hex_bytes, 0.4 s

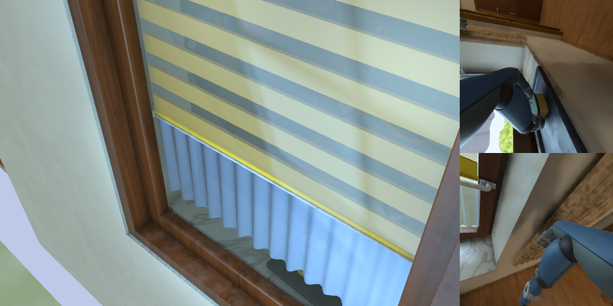R -80 780 1419, 0 100 0, -100 0 -5, 154, tips 26 -17 196, 37 167 199, 7 168 200, -22 168 194. L 216 1194 881, -53 64 -55, 73 1 -68, 25, tips 26 -38 198, 28 -109 201, 11 -70 117, -18 -65 105. Camera 2129, -2 65 76, 100 4 0

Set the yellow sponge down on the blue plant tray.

7FB80280180080080000080080080080080080080080080080080080080A8078048008008009677FD98E7FD7F06597ED8058058207FF800817
